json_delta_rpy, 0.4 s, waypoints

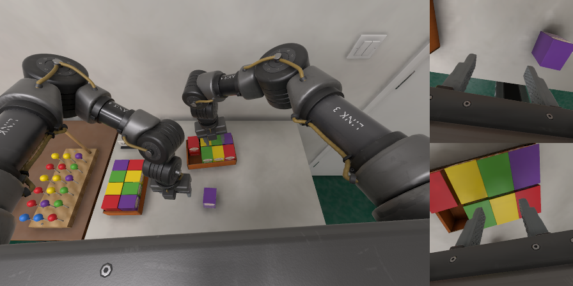R 533 -26 123, 1 -16 -99, 6 -98 16, 52. L 322 115 141, 0 0 -100, -10 -99 0, 73. Base. Head -3 58. Camera 119 -1 775, 53 -3 -85, -6 -100 0

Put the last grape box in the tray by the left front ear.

{"right": {"position": {"x": 62.1, "y": -124.0, "z": 23.7}, "rotation": {"roll": 9.2, "pitch": 0.3, "yaw": 0.1}}, "left": {"position": {"x": 4.4, "y": -109.9, "z": -29.8}, "rotation": {"roll": 0.0, "pitch": 0.0, "yaw": -0.5}}, "head": {"pan": -0.1, "tilt": -0.1}}
